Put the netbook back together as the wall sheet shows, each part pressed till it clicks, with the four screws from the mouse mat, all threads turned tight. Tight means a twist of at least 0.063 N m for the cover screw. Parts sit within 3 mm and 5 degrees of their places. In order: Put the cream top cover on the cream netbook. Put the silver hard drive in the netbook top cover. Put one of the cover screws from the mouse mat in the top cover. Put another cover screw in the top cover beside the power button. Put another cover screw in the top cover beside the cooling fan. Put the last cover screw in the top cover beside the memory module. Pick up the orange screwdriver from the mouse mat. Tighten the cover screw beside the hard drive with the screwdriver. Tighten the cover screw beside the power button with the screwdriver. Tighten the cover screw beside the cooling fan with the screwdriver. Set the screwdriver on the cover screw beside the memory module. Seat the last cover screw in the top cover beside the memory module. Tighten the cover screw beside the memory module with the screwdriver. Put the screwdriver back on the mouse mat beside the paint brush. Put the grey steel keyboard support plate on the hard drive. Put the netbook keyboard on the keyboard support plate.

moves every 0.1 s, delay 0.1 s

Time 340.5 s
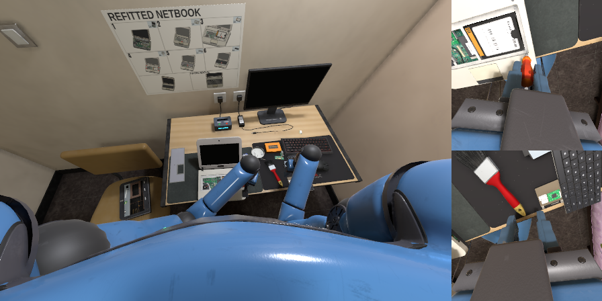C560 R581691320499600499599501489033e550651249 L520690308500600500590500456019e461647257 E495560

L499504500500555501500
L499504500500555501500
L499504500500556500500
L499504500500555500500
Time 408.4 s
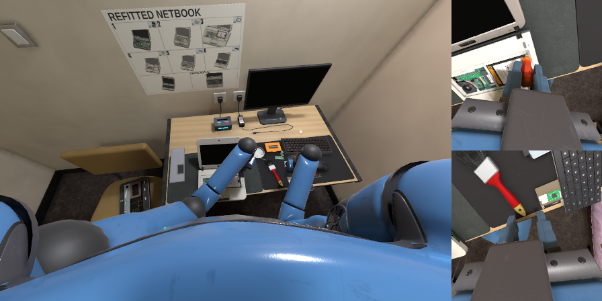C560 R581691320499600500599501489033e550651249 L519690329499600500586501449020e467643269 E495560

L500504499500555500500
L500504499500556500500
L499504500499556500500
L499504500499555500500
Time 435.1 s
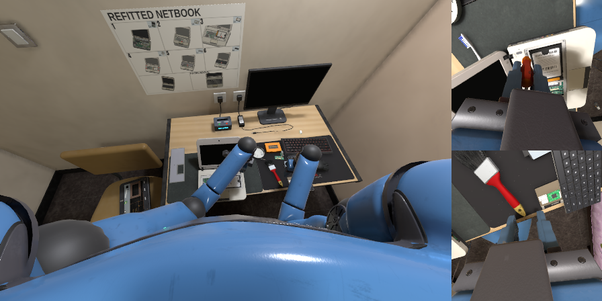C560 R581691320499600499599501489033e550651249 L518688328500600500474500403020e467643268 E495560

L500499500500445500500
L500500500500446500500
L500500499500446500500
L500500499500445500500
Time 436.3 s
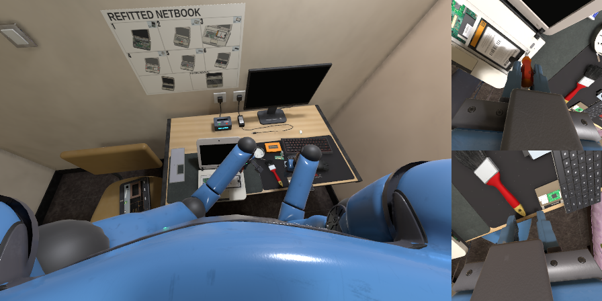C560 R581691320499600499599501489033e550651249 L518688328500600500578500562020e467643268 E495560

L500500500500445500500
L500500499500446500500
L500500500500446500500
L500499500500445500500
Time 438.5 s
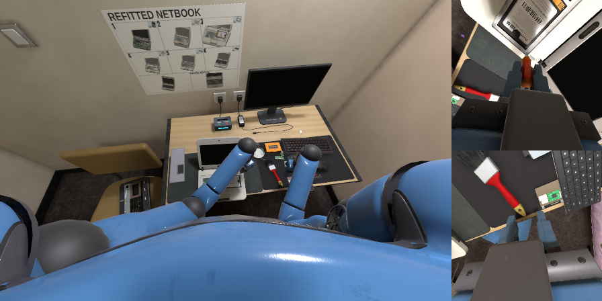C560 R581691320499600499599501489033e550651249 L518690328500600500446500584020e467643269 E495560

L500504500500553500500
L500504500499555500500
L500503500499556500500
L499503500499556500500
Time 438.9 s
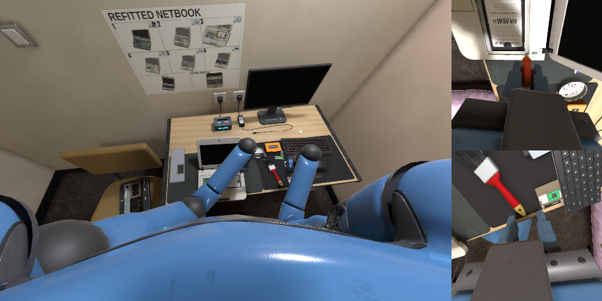C560 R581691320499600500599501489033e550651249 L519690329499600500522500598020e467643269 E495560

L499503499500555499500
L499503499500555500500
L500503500500555500500
L500503500499555500500
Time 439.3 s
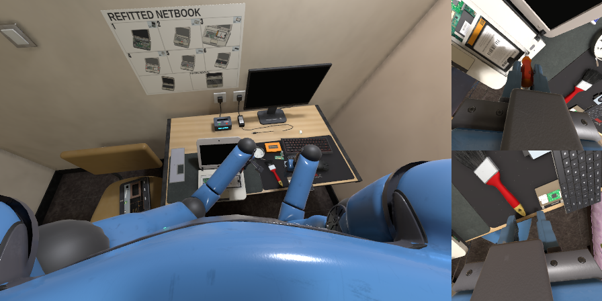C560 R581691320499600499599501489033e550651249 L518690328500600501587500549020e467643268 E495560

L500503500499556500500
L500503500500556500500
L500503500500555500500
L500503500500555500500
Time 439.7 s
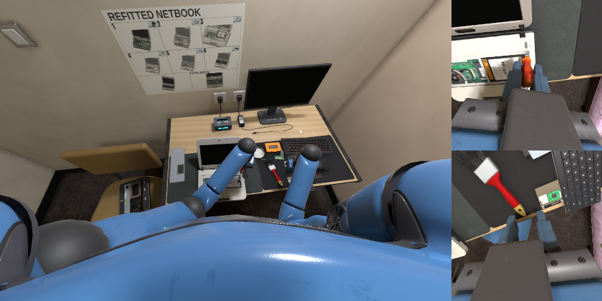C560 R581691320499600499599501489033e550651249 L518690328500600500595500468020e467643269 E495560

L500503500500556500500
L500503500500556500500
L500503500500556500500
L500503500500555500500
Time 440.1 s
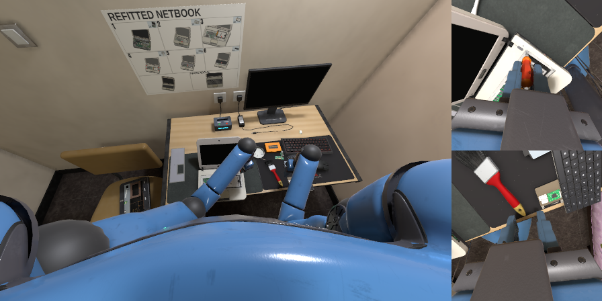C560 R581691320499600499599501489033e550651249 L518690328500600500540500408020e467643269 E495560

L500503500500555500500
L500503500500556500500
L500503500500556500500
L500503500500555500500
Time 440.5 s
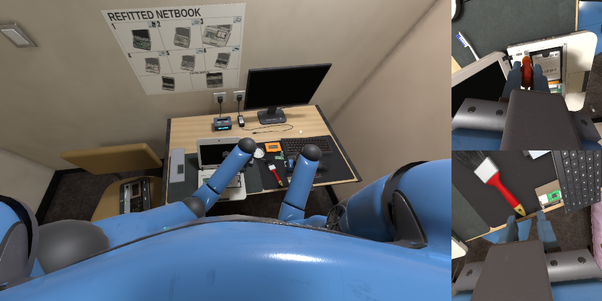C560 R581691320499600499599501489033e550651249 L518690328500600500459500409020e467643269 E495560

L500503500500555500500
L500503500500556500500
L500503500500556500500
L499503500500555499500
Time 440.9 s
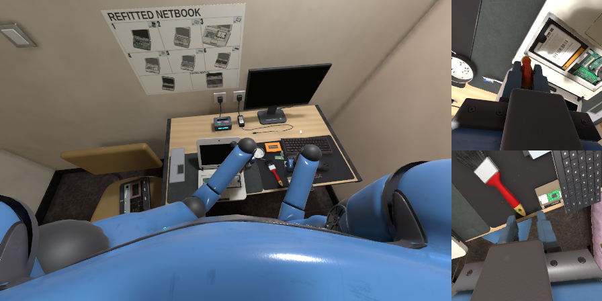C560 R581691320499600499599501489033e550651249 L519690328499600500405499470020e467643269 E495560

L499503500499555499500
L500502500500552500500
L500497500500532500500
L500493500500508500500
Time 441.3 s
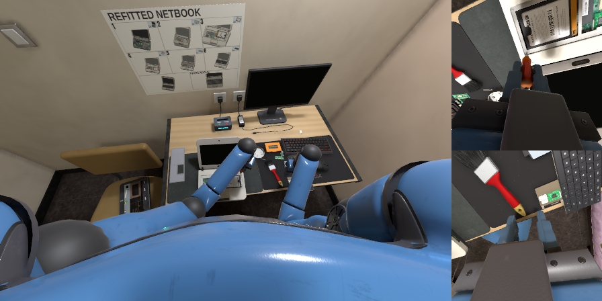C560 R581691320499600499599501489033e550651249 L518690328500600500410500544020e467643268 E495560

L500493500500479500500
L500497500500456500500
L500499500500448500500
L500499500500446500500
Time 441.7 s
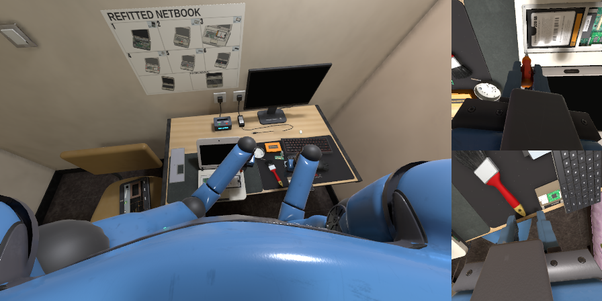C560 R581691320499600499599501489033e550651249 L518688328500600500400500505020e467643269 E495560

L500500500500445500500
L500500500500446501500
L500500500500446501500
L501500500501445500500
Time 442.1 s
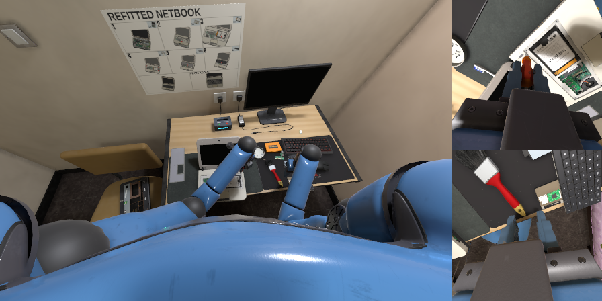C560 R581691320499600499599501489033e550651249 L518688328499600500429499430020e467643269 E495560

L500500499501445500500
L500499499500446500500
L500499500500446500500
L500500501500445500500
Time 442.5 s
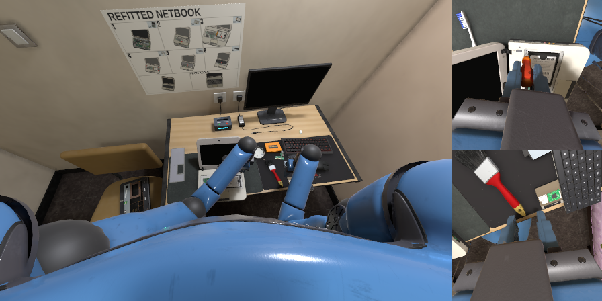C560 R581691320499600499599501489033e550651249 L518688328500600500505500400020e467643268 E495560

L500500500500445500500
L500500500500445500500
L500500500500446500500
L500500500500446500500
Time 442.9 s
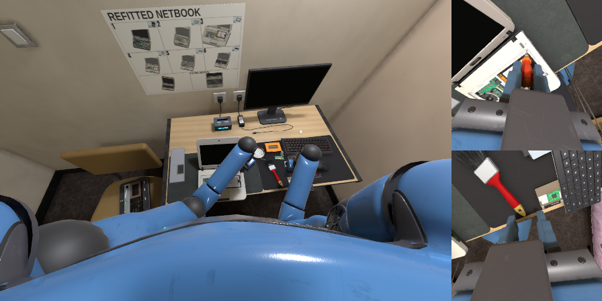C560 R581691320499600499599501489033e550651249 L518688328500600500578500437020e467643269 E495560

L500499500500445500500
L500499500501445500500
L500500500501446500500
L500500499500446500500
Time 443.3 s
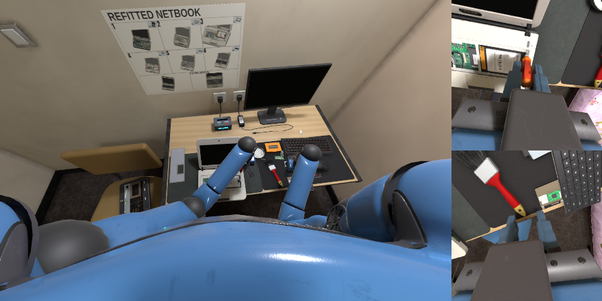C560 R581691320499600499599501489033e550651249 L518688328500600500599500515020e467643269 E495560

L500500499500445500500
L500500500500445500500
L500500500500446500500
L500499500500446500500
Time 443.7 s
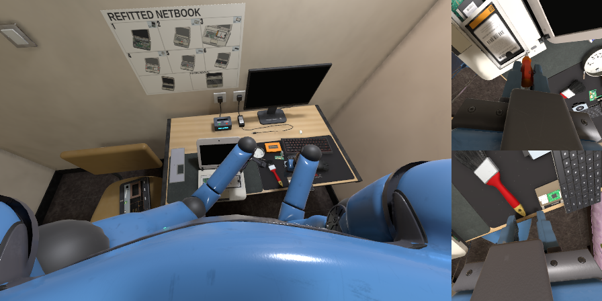C560 R581691320499600499599501489033e550651249 L518688328500600500555500584020e467643269 E495560

L500499500501445500500
L500500500501445500500
L500500500500446500500
L499500500500449500500
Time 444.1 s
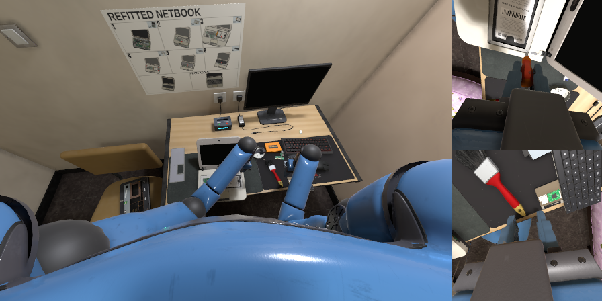C560 R581691320499600499599501489033e550651249 L518688328500600500475500597020e467643268 E495560

L500500500500468500500
hold
hold
L500499499500500500500
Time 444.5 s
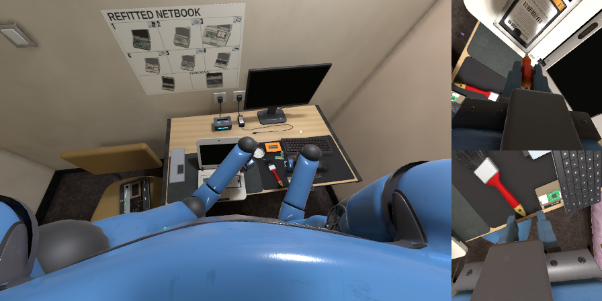C560 R581691320499600499599501489033e550651249 L518688328500600500440500580020e467643269 E495560

hold
L499500500
L499502500
L499504500
L499504500
L500504500
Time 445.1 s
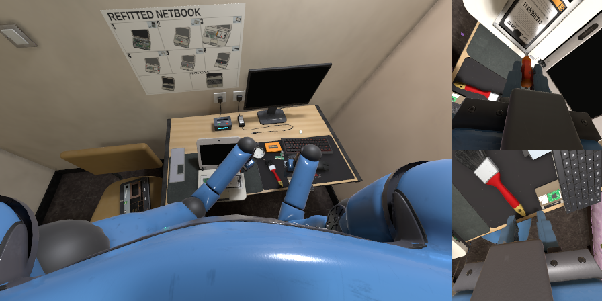C560 R581691320499600499599501489033e550651249 L518689328500600500440500580020e467643268 E495560

hold
hold
L500503499
L500504499500503500500
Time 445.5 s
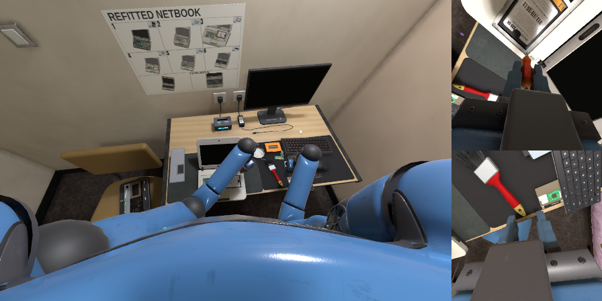C560 R581691320499600499599501489033e550651249 L518690328500600500440500580020e467643268 E495560

L500504499500523500500
L500504499499544500500
L499504500499553500500
L499504499499555500500
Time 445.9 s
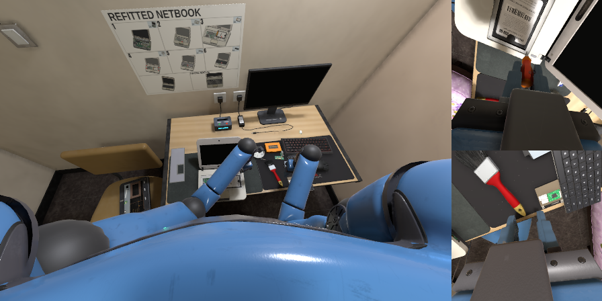C560 R581691320499600499599501489033e550651249 L518690328500600500480500598020e467643269 E495560

L499504499500556500500
L500504499500556500500
L500504499499555500500
L499504500499555501500
